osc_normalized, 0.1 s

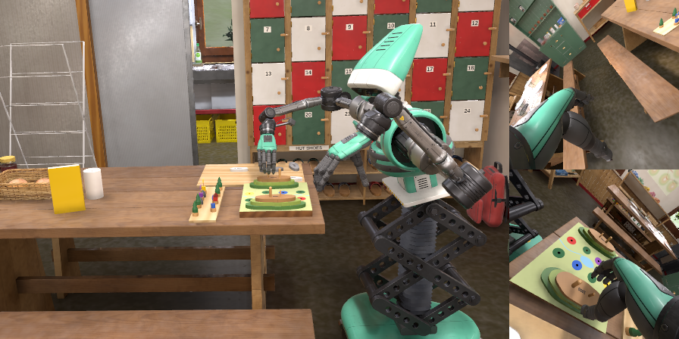R 498 -231 101, 1 0 -100, 6 100 0, 59, tips 15 10 124, 21 84 125, 4 84 125, -13 84 122, -28 87 109. L 374 544 285, -1 0 -100, -100 0 1, 96, tips 15 12 123, 21 -106 124, 4 -106 125, -13 -107 122, -28 -104 102. Base. Camera 626 1753 693, -3 -96 -29, -100 4 -3

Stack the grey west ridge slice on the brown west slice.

[0.003, -0.004, 0.034, 0.000, 0.000, 0.000, -0.23, 0.000, 0.000, 0.000, 0.000, 0.000, 0.000, 0.000, 0.000, 0.000, 0.000, 0.000, 0.000, 0.000, 0.000, 0.000, 0.000, 0.000, 0.000, 0.000, 0.000, 0.000, -1.00, 0.000, 0.000, 0.000, 0.000, 0.000, 0.000, 0.000, 0.000, 0.000, 0.000, 0.000, 0.000, 0.000, 0.000, 0.000, 0.000, 0.000, 0.000]
